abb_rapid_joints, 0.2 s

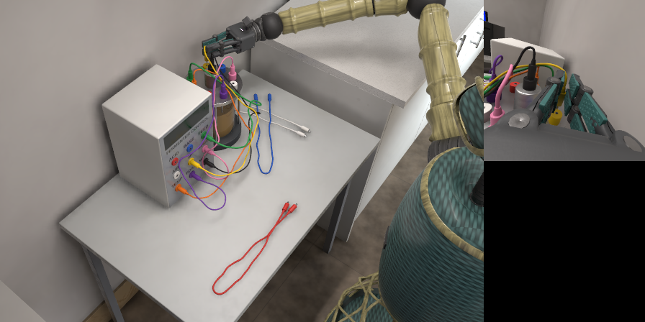R joints 143 64 24 97 43 -37 61, 838 -394 293, 62 78 0, 78 -62 1, 12. Torso joints 460. Base. Camera 357 805 1283, 19 -62 -76, -95 -31 2
MoveAbsJ [143.1,63.7,24.4,97.0,43.0,-37.1,60.9], vmax, fine, tool0;
g_MoveTo 11.8;
Set_torso [459.9];
Set_base [0.0,0.0,0.0];

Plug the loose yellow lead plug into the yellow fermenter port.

MoveAbsJ [142.5,63.7,24.7,96.7,43.2,-37.4,60.5], vmax, fine, tool0;
g_MoveTo 0.0;
Set_base [-0.1,0.0,0.0];
